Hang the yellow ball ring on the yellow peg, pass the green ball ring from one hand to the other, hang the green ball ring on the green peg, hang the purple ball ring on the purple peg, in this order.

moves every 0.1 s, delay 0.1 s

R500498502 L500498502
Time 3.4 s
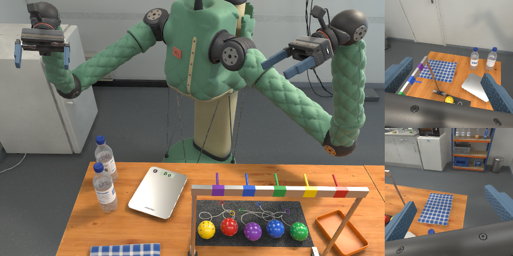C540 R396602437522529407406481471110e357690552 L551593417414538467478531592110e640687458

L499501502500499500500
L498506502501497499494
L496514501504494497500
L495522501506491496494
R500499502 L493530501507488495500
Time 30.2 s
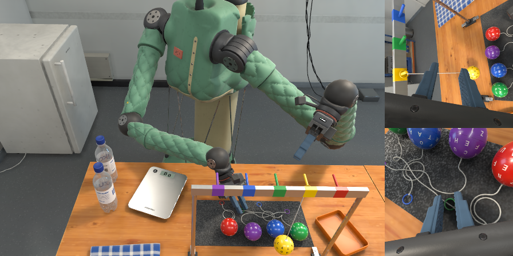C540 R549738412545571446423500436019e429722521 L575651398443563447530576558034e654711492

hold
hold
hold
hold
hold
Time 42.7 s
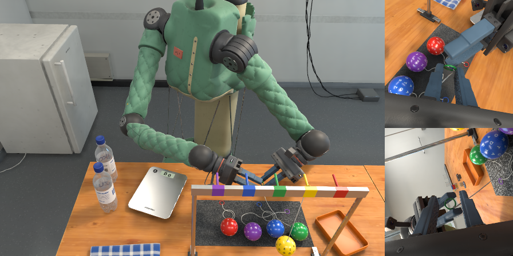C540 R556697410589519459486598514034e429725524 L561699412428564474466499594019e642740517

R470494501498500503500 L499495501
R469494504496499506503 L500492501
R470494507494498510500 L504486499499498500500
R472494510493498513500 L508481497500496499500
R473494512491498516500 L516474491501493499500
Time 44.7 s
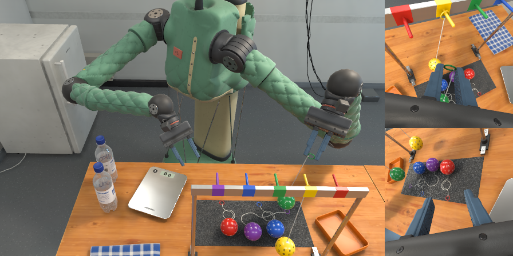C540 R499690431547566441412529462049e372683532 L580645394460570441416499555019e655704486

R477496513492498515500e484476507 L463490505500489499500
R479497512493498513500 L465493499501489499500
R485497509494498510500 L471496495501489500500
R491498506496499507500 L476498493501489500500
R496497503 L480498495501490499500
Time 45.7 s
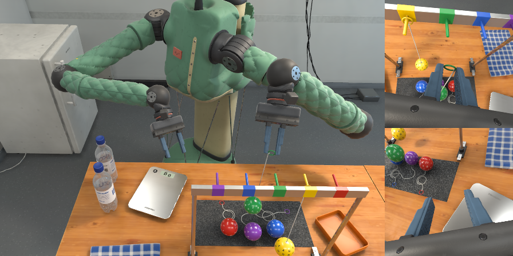C540 R487689436532567433410500457049e363670537 L553642393485573433402500522019e656675470

hold
hold
hold
hold
R500499502
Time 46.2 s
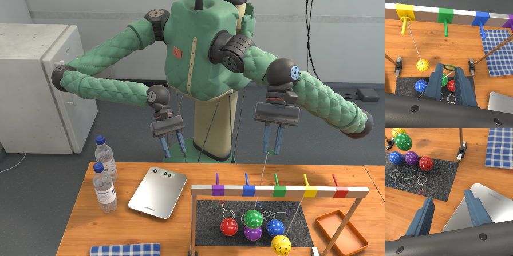C540 R487689436532567433410500457049e363670537 L553642393485573433403500522019e655675470

hold
hold
hold
hold
L500499498
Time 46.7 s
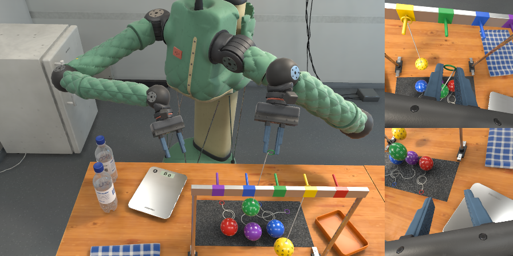C540 R487689436532567433410500457049e363670537 L553642393485573433403500522019e655675470

L500500494
L500501488
L500502482
L500503480
L500502480e500488497
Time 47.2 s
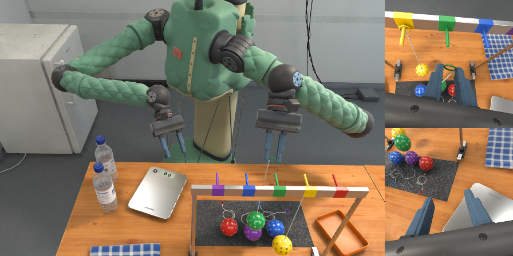C540 R487689436532567433410500457049e363670537 L554644386485573433403500522019e655674469

L500502481
L500501482
L500500484
L500500485
L500501486
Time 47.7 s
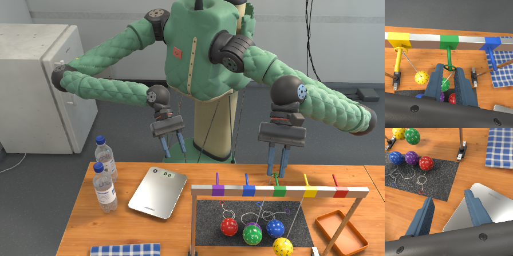C540 R487689436532567433410500457049e363670537 L553646375485573433403500522019e655669468

L500502488
L500502492
L500500497
L500498500
L500498501
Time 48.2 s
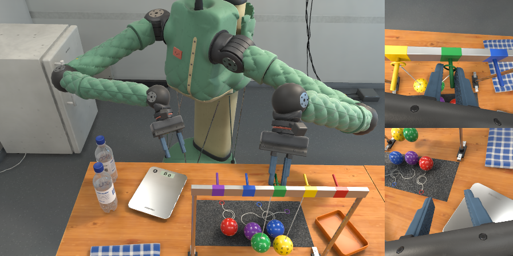C540 R487689436532567433410500457049e363670537 L554647370485573433403500522019e655667467

hold
hold
hold
hold
hold
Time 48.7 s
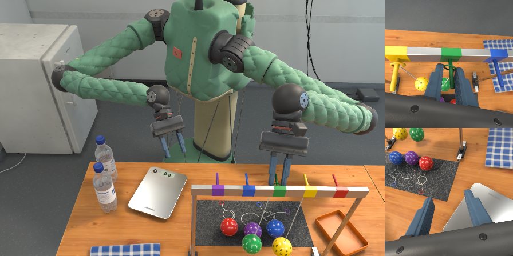C540 R487689436532567433410500457049e363670537 L554647370485573433403500522019e655667467

hold
hold
hold
L500498502500500499515
hold
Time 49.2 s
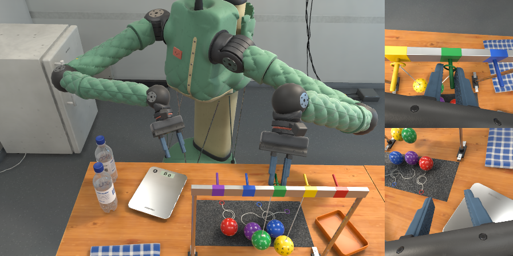C540 R487689436532567433410500457049e363670537 L554647370485573433402500522019e655667467

hold
hold
hold
L500496505
L500494510
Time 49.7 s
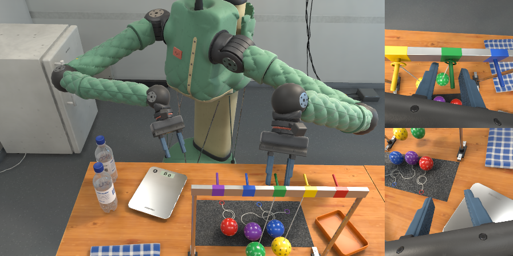C540 R487689436532567433410500457049e363670537 L554647370485573433402501522034e655667466

L501492517
L502490523
L504494527
L507502528500501500504
L510513525e505527516
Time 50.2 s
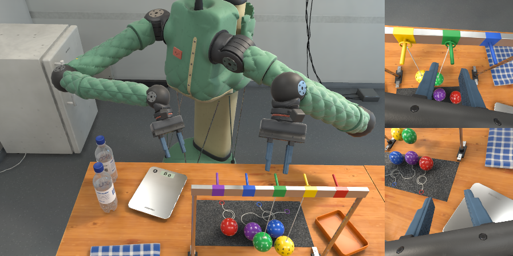C540 R487689437532567433410500457049e363670537 L555645381485573433403501523034e655671468

L514525521501502500504e506533522
L518536519501503500500e506543529
L519542518501504500504e505548534
L520544518501504500500e503547538
L520545517501503499503e503544541
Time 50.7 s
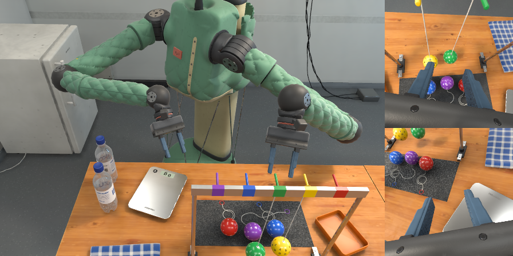C540 R487689436532567433410500457049e363670537 L564663391481574435404500528046e658693482

L519544517500503499500e502540543
L519542517500503500504e501536544
L520543517501504500500
L520544517501504500503
L520544517501503500500
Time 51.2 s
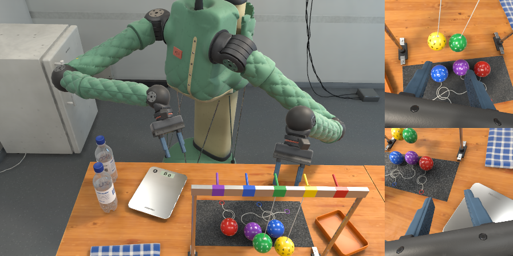C540 R487689437532567433410500457049e363670537 L575688400478574437406501534057e659716507

L519541516501503500504
L519543517501504500500e498519547
L519544517500504499504e498515547
L518539515500503499500e497512541
L516533513501502500500
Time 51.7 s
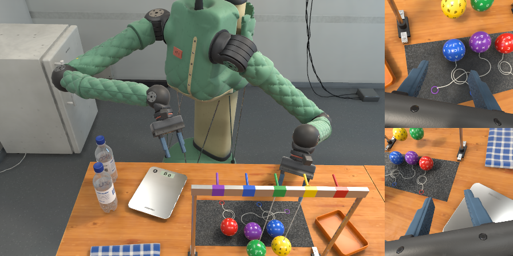C540 R487689437532567433410500457049e363670537 L585713408474575439409501540065e657729535

L511523509
L507515506500501500500
L503506504
hold
hold
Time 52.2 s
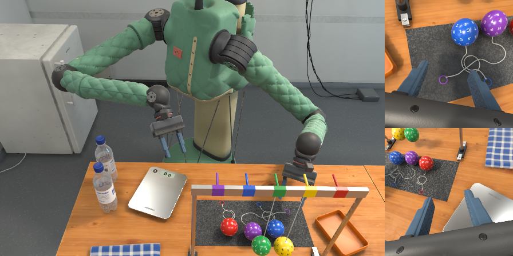C540 R487689436532567433410500457049e363670537 L590723411473576440409500542065e656732547

L500498501
hold
hold
hold
hold
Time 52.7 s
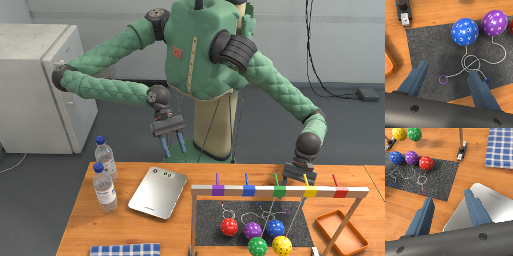C540 R487689436532567433410500457049e363670537 L590723411473576441409500542065e656732547

L500501501500500500463
L500505501
L501510501
L501514501
L500516501500501500500
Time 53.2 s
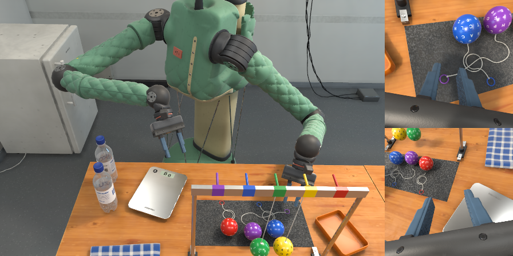C540 R487689436532567433410500457049e363670537 L590726411473576441409500542028e655733549

L500517501
L500517501
L500515501
L500511501
L500507501
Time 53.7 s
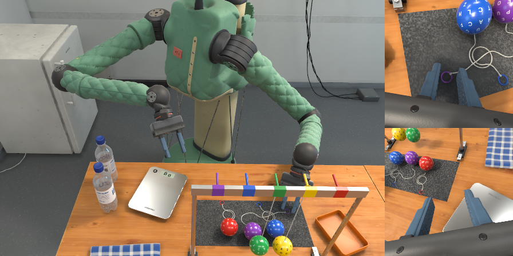C540 R487689436532567433410500457049e363670537 L590736411472576441410500543028e653736553

L500504501
L500502501
hold
hold
hold
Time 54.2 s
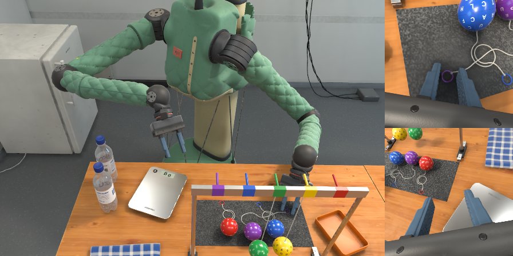C540 R487689437532567433410500457049e363670537 L590738411472576441410500543027e652736554

L500500501500500500496
hold
L501500501500500500496
hold
L501500501500500500496
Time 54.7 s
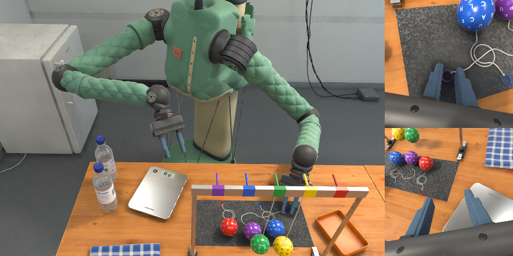C540 R487689437532567433410500457049e363670537 L590738411471575441410500543020e652737554

hold
L500500501500500500496
hold
hold
hold
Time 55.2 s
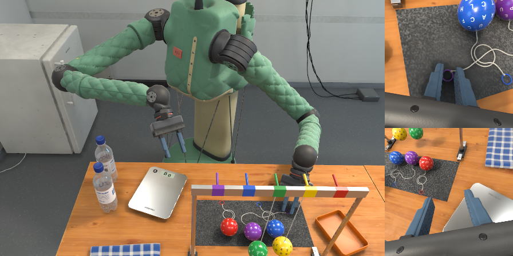C540 R487689436532567433410500457049e363670537 L590738411471575440410500543019e652737554

L500499501
L500496501
L500490501500500499500
L498480501499501498500
R500498502 L494472502498503497500
